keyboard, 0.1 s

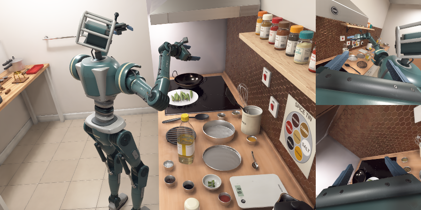R 163 449 1365, 75 34 57, 42 42 -80, 93. L -262 358 1675, 52 7 -85, -85 1 -52, 110. Base. Camera 1805, -4 49 87, 100 9 0

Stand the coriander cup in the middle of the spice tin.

R> d20 f15 w4 e2 j1 x6
